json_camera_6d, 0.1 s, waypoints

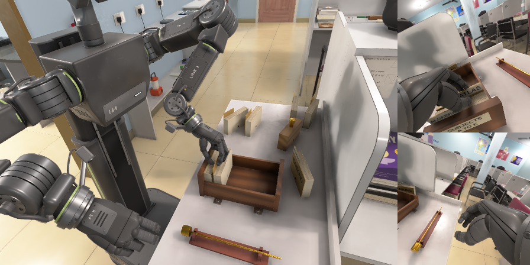R -93 174 431, 37 53 76, 83 17 -52, 16, tips 13 25 104, 20 54 105, 5 54 105, -8 34 56, -18 33 50. L 48 85 711, 16 95 27, -94 6 34, 11, tips 12 -29 103, 20 -52 105, 6 -53 105, -9 -34 49, -19 -35 44. Base. Camera 598, -8 -80 -59
{"right": {"position": [-0.093, 0.174, 0.431], "rotation": [0.405, -0.831, 0.381, 0.835, 0.166, -0.525], "gripper": 0.016, "thumb": [0.013, 0.025, 0.104], "index": [0.020, 0.054, 0.105], "middle": [0.005, 0.054, 0.105], "ring": [-0.008, 0.034, 0.056], "little": [-0.018, 0.033, 0.050]}, "left": {"position": [0.048, 0.085, 0.711], "rotation": [-0.304, 0.304, -0.903, -0.939, 0.062, 0.338], "gripper": 0.011, "thumb": [0.012, -0.029, 0.103], "index": [0.020, -0.052, 0.105], "middle": [0.006, -0.053, 0.105], "ring": [-0.009, -0.034, 0.049], "little": [-0.019, -0.035, 0.044]}, "base": [0.000, 0.000, 0.000]}

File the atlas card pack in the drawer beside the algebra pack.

{"right": {"position": [-0.093, 0.173, 0.431], "rotation": [0.405, -0.831, 0.381, 0.835, 0.166, -0.525], "gripper": 0.016, "thumb": [0.013, 0.025, 0.104], "index": [0.020, 0.054, 0.105], "middle": [0.005, 0.053, 0.105], "ring": [-0.008, 0.034, 0.056], "little": [-0.017, 0.033, 0.050]}, "left": {"position": [0.047, 0.084, 0.710], "rotation": [-0.304, 0.304, -0.903, -0.939, 0.062, 0.337], "gripper": 0.017, "thumb": [0.012, -0.023, 0.105], "index": [0.020, -0.052, 0.105], "middle": [0.006, -0.055, 0.105], "ring": [-0.009, -0.034, 0.053], "little": [-0.018, -0.033, 0.048]}, "base": [0.000, 0.000, 0.000]}
